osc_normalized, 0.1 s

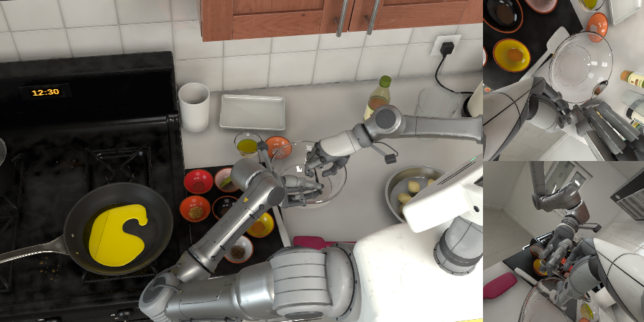R 532 69 182, -1 33 -94, -13 94 33, 14, tips 16 30 122, 17 72 124, 7 47 80, -11 44 71. L 496 76 174, 1 -99 -14, -18 -14 97, 0, tips 17 -43 134, 26 -57 135, 6 -57 134, -11 -47 60. Camera -351 432 1433, 60 -11 -79, -14 -99 3

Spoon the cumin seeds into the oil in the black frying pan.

[0.001, -0.010, 0.028, 0.000, 0.000, 0.000, 0.74, 0.000, 0.000, 0.000, 0.000, 0.000, 0.000, 0.000, 0.000, 0.000, 0.000, 0.000, 0.000, 0.000, 0.000, 0.000, 0.000, 0.000, 0.000, 1.00, 0.000, 0.000, 0.000, 0.000, 0.000, 0.000, 0.000, 0.000, 0.000, 0.000, 0.000, 0.000]
